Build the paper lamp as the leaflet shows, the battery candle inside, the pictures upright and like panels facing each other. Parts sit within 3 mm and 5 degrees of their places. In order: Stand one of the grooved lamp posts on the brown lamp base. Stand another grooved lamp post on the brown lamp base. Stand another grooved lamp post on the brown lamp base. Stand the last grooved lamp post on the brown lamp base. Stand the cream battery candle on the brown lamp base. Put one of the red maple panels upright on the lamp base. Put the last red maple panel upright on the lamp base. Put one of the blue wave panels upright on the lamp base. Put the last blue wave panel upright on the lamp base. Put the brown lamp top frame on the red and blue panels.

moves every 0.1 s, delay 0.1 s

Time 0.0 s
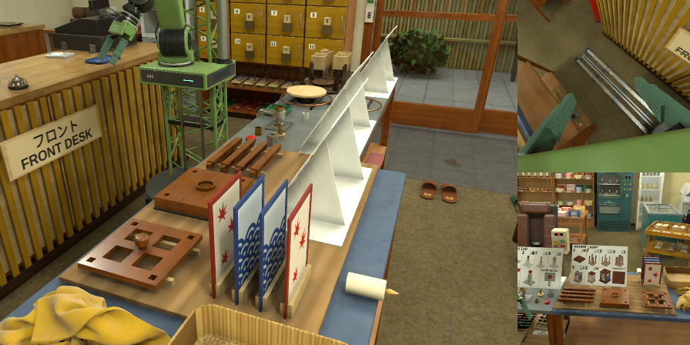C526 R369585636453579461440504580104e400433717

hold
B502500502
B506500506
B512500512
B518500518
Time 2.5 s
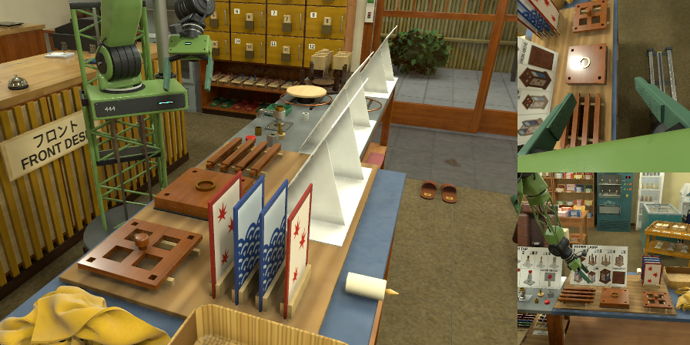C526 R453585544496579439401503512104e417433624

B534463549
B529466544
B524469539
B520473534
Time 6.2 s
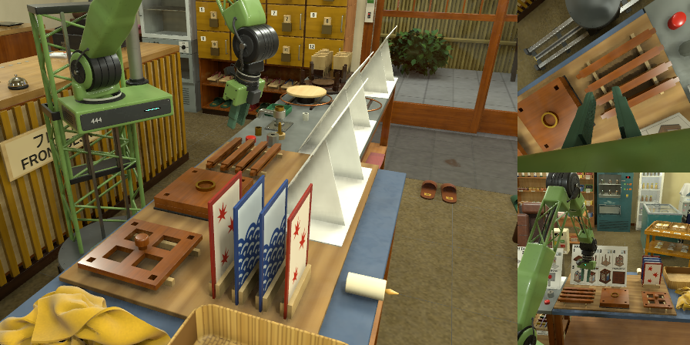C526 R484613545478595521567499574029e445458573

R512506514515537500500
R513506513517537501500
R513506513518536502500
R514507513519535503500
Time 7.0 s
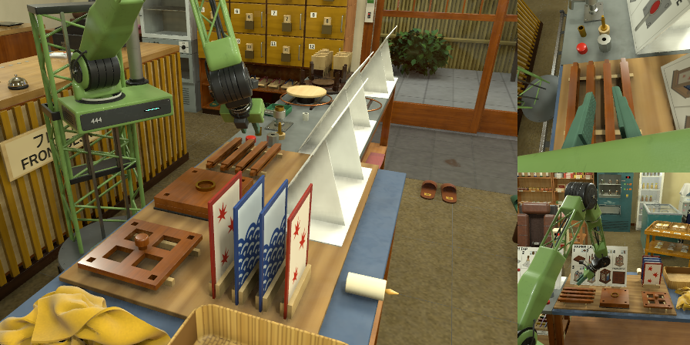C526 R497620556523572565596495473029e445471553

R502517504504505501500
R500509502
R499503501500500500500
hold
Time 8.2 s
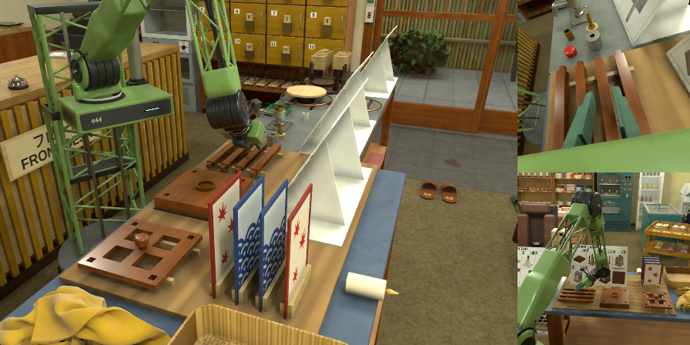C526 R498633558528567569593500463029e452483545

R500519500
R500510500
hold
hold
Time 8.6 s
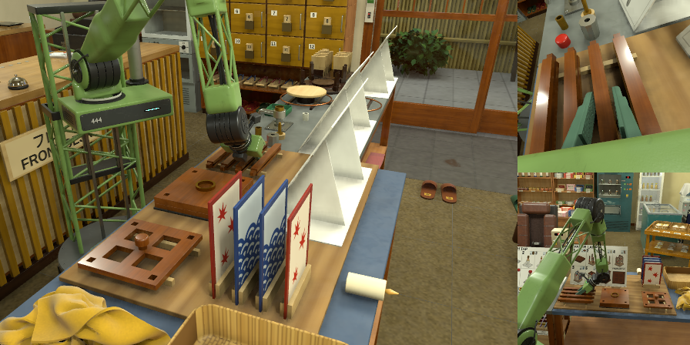C526 R498641558528567569593500463029e455489541

R500500500500500500481
hold
hold
hold
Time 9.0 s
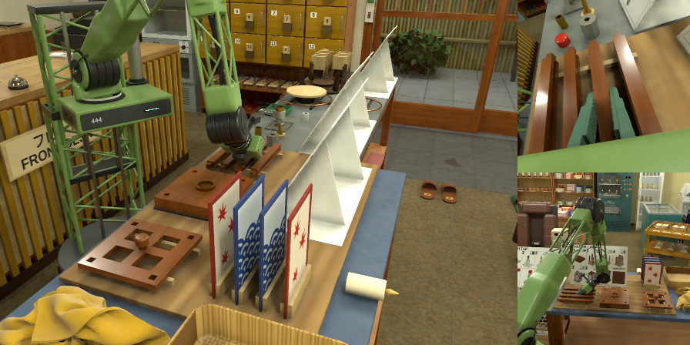C526 R498642558528567569593500463021e455489541

hold
hold
hold
hold
R500497500
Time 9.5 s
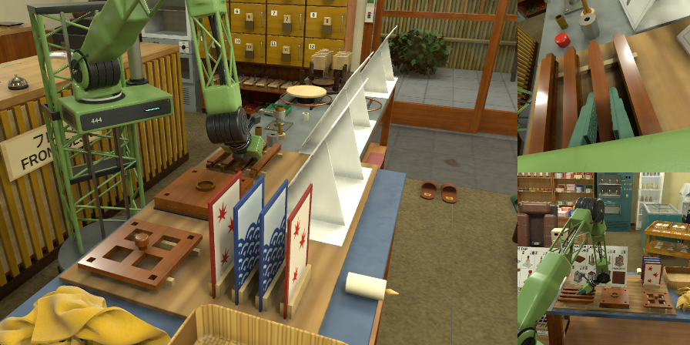C526 R498642558528567569593500463019e455489541

R500493500
R500483499
R500473498499499498500
R498463491495495491500
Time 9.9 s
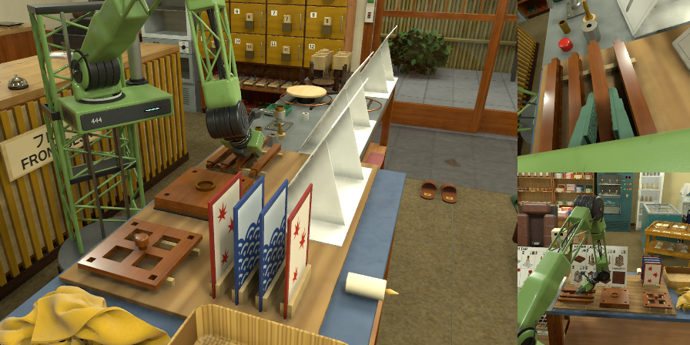C526 R498636557528567568593500463019e454486543

R497458483492489485500
R495461476490482479500
R495468474488477475500
R494475473488475474500
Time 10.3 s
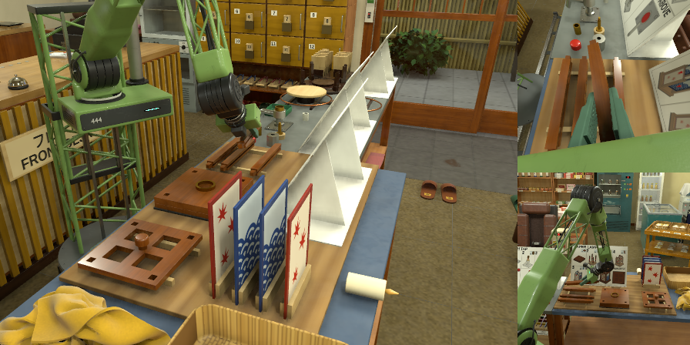C526 R497621551531569566595476480019e443474547

R493479474488473474500
R494484473487472474500
R494485473487473474500
R493485473487473474500
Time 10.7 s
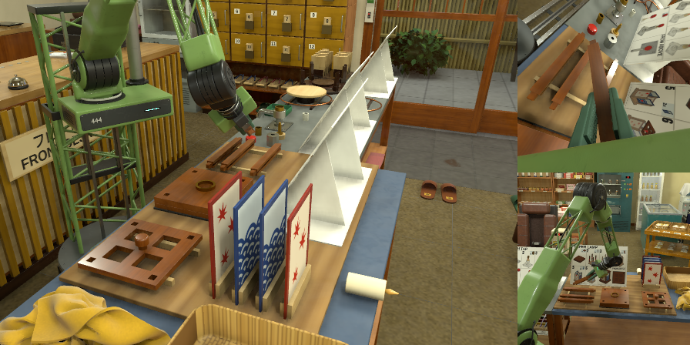C526 R494612539532569565577441524019e435470546

R492487471487472474500
R493488471488472474500
R493490470488472475500
R493491470487471475500
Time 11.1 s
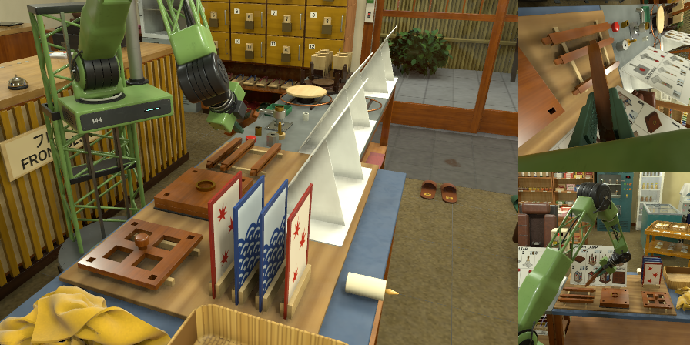C526 R491605526532569565531427561019e430470542

R493491470487471475500
R492492470488471475500
R491494469488471476500
R492496468488471476500
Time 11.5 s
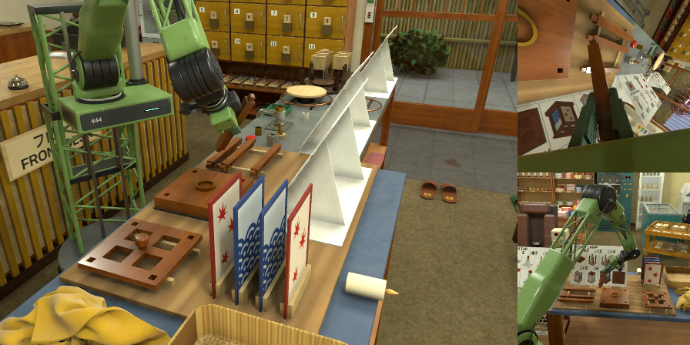C526 R487601511529570565467443575019e426472537

R492496468488471476500
R491497466488471476500
R490499463489471477500
R489505457490475480500
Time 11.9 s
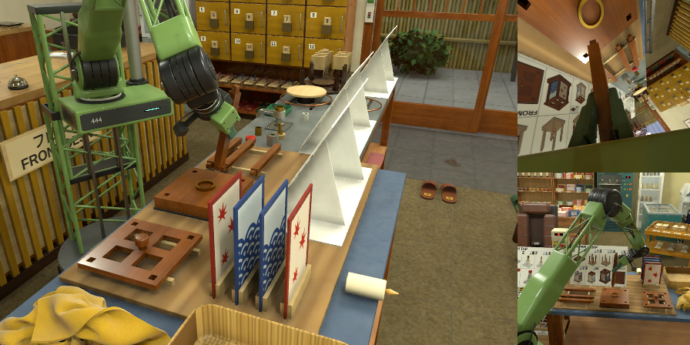C526 R483599496525572564421477557019e424476531

R490510456491482484500
R492515467495490490500
R496519480498496496500
R499517491499499499500
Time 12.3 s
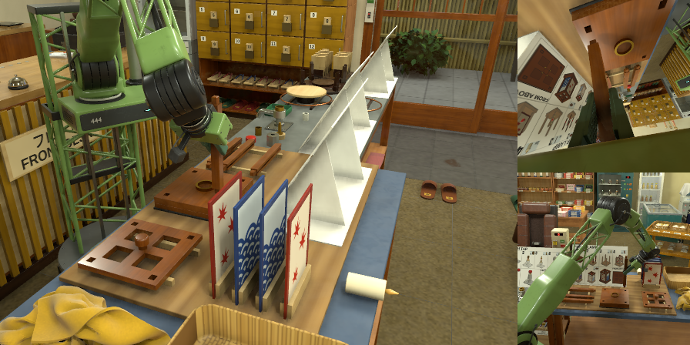C526 R479604480525573563407499537019e421484521

R500509498
R500503500
hold
hold
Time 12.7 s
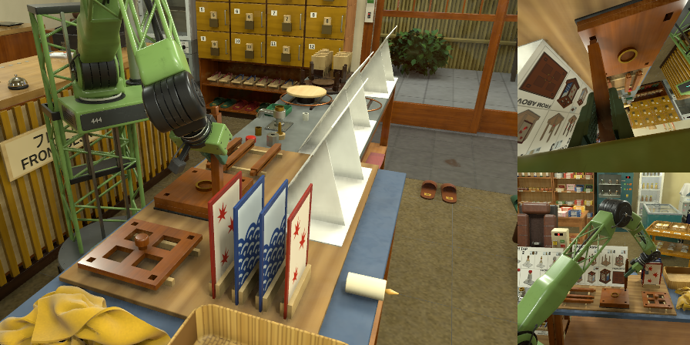C526 R479608479525574563407500537019e422488519

hold
hold
R500502501
R500505501
R500506500
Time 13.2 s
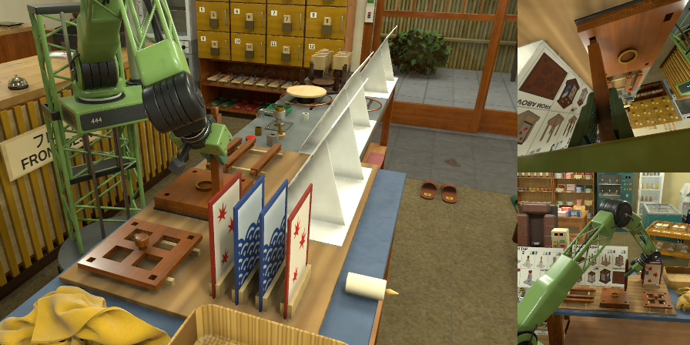C526 R479609479525574563407500537019e422488519

R500505500
R500505500
R500506500
R500506500
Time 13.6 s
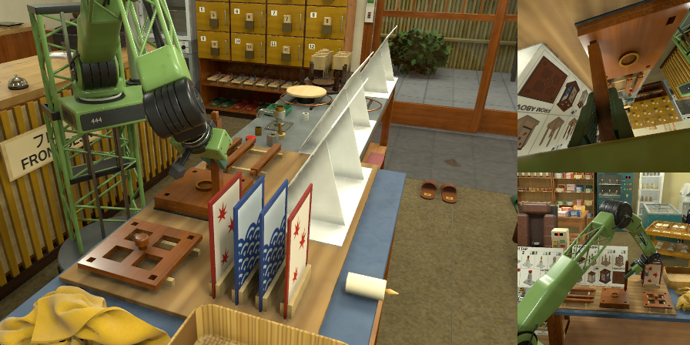C526 R479611479525574563407500537019e422489518

R500505500
R500504500
R500505500500500500515
hold
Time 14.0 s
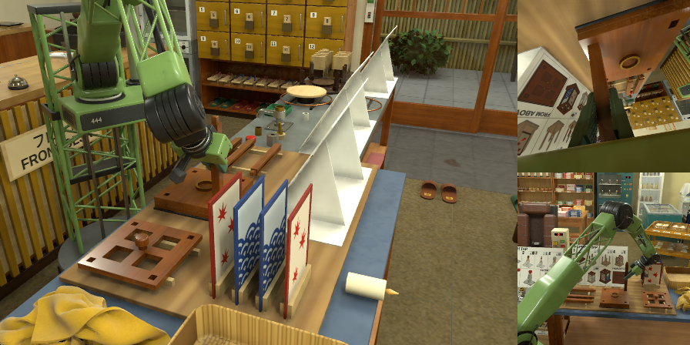C526 R479613479525574563407500537019e423490517

hold
hold
hold
hold
R499498499
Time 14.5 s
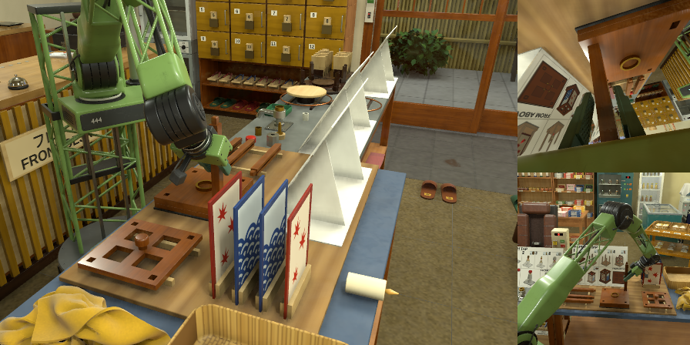C526 R479614479525574563407500537034e423491517

R498495496
R496488490
R494481483500500500495
R491471476498504500500
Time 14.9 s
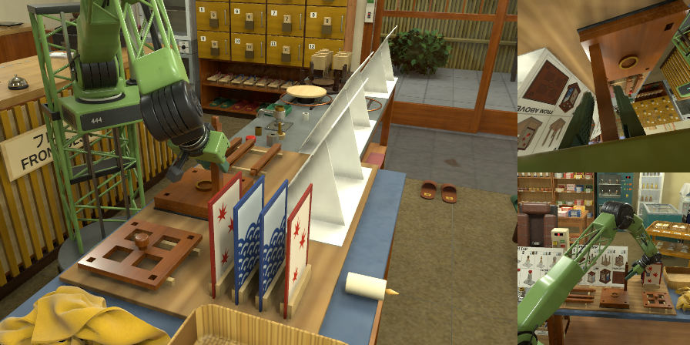C526 R477610476525574563407500537034e422490516

R488463471496509500500
R485455473496516503500
R484454481499523507500
R484460502505527511500
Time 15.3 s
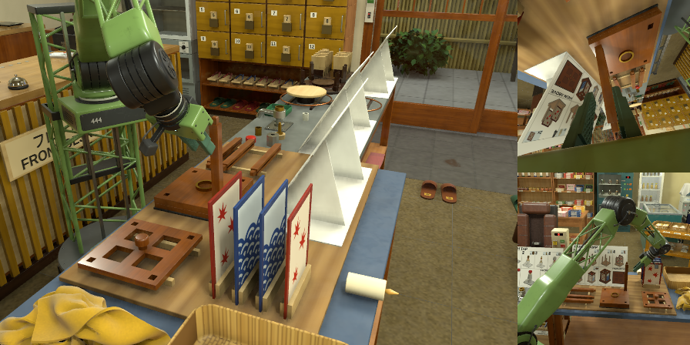C526 R472596465532577555413500550029e413483518

R485469521510529513500
R490482534514529515500
R493492540517529516500
R497501541518528517500
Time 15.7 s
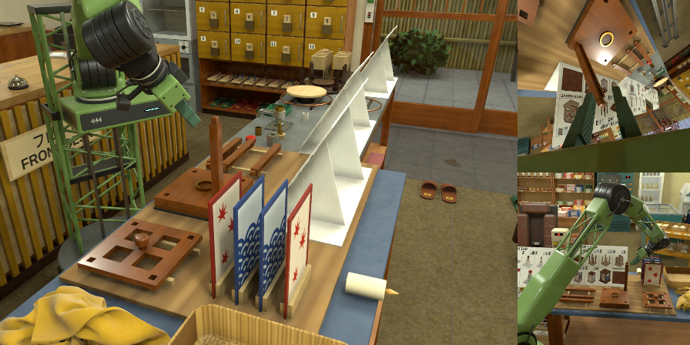C526 R466582475540577550449473582029e405469529

R499505542518527517500
R500507542519526518500
R500509541519526519500
R501510541519526519500
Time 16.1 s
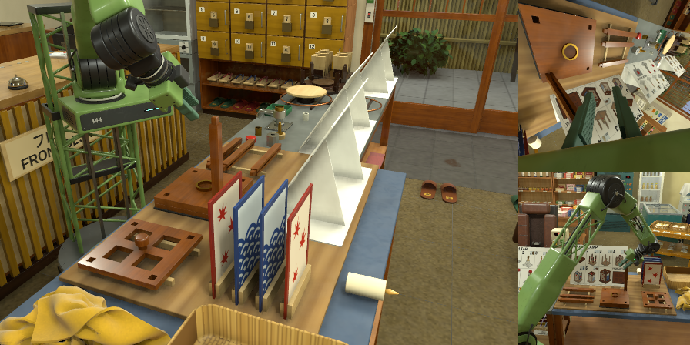C526 R466584493542573554496442581029e404462537

R501511541519526520500
R502513539519525521500
R503514539519524521500
R503515539519524521500
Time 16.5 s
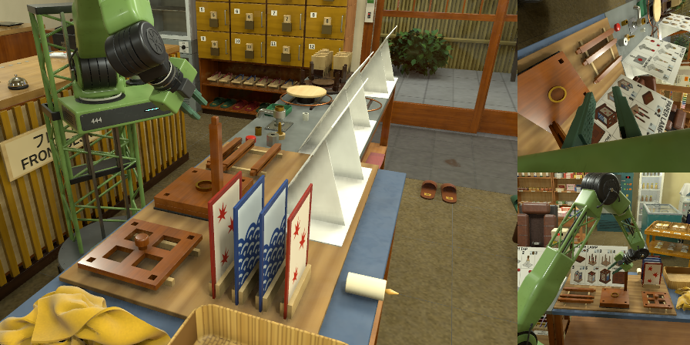C526 R467590511542570558545428554029e406458542

R504516538519524522500
R504517538519523522500
R504518538518523523500
R505520537518522524500
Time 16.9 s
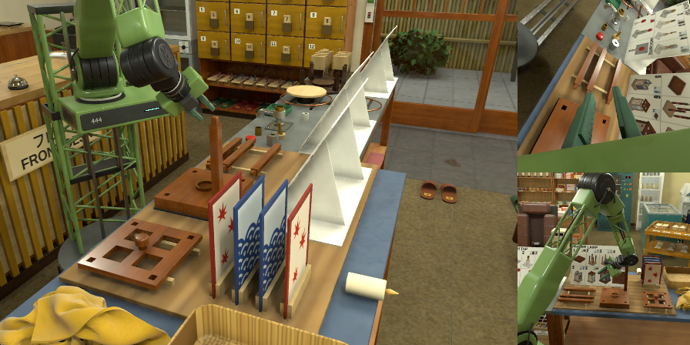C526 R468597528542566562579440510029e411458544

R506521538518521524500
R507525539517518524500
R507529541516515523500
R508534538514511520500
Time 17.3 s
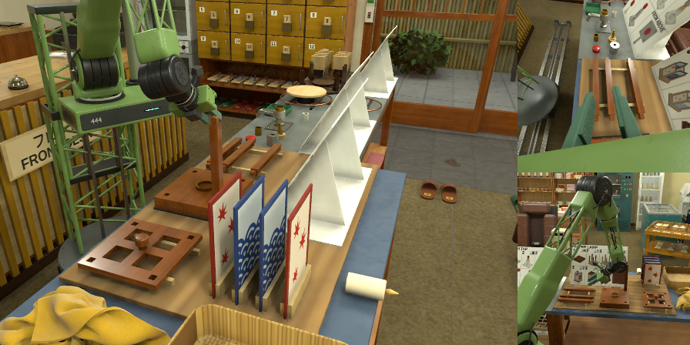C526 R471607545537563568593475472029e419462544

R507536533512506515500
R505533522508502509500
R502527511505500505500
R500517504
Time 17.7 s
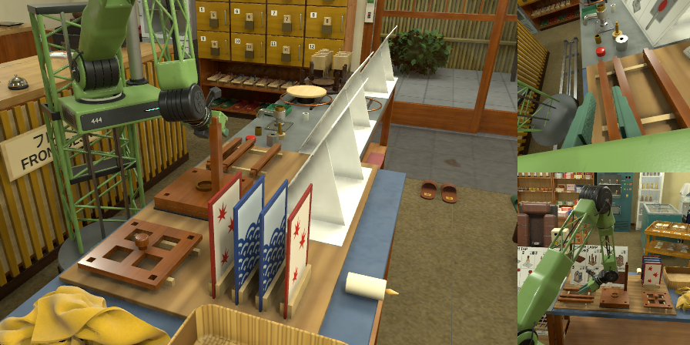C526 R474622558531559574593499462029e433473540

R501510501
R500503500
hold
hold
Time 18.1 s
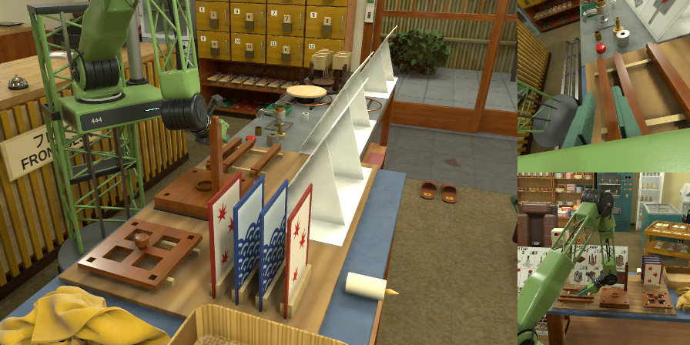C526 R474626558530559575593500463029e436478537

hold
R500503500
R500507500
R500515500
R499524500
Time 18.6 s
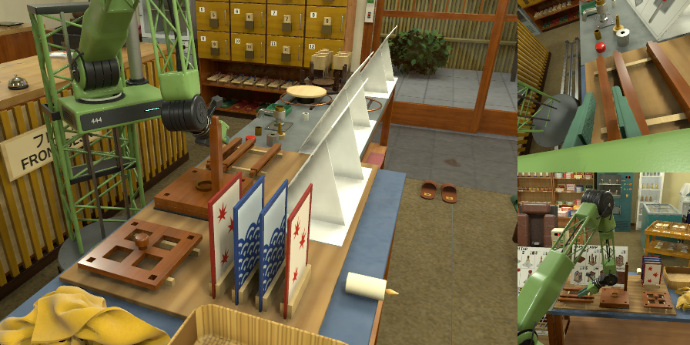C526 R474627558530559575593500463029e436479536

R500528499
R500526499
R500518500
R500510500
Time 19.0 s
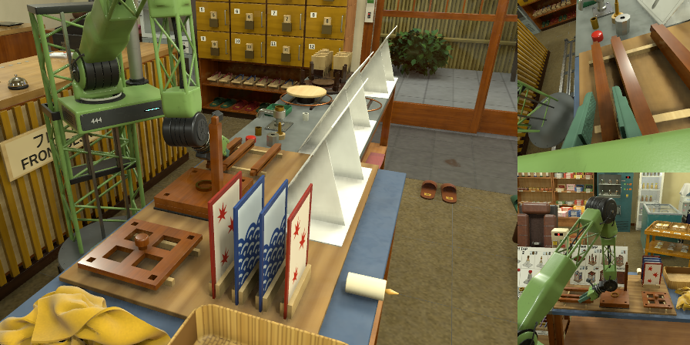C526 R474638558530558575593500463029e441488530

hold
R500501500
R500500500500500500480
hold
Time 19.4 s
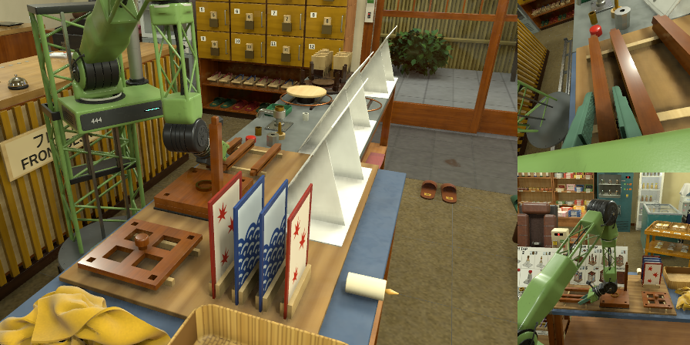C526 R474641558530559575593500463029e442490528

hold
hold
hold
hold
